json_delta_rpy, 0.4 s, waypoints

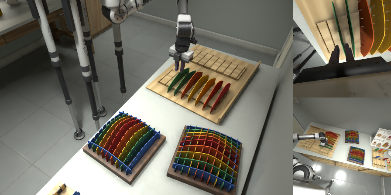R 622 10 924, 1 1 -100, 99 -12 1, 19. Base. Camera 965 -888 1631, -37 62 -69, 85 52 1

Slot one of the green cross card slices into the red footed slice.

{"arm": {"position": {"x": 0.3, "y": -0.7, "z": -22.8}}, "base": {"forward": 0.0, "left": -0.1, "turn_left": 0.0}}
